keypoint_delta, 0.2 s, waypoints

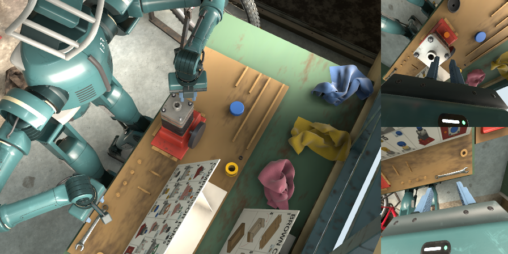R -295 1481 393, -1 100 1, -51 1 -86, 58. L -19 1431 736, -1 100 0, 100 1 7, 25. Base. Camera 1696, -1 91 40, 100 1 0

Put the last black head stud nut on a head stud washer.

R500500500499500500499500500 L550519467500499513505500488 B500500500
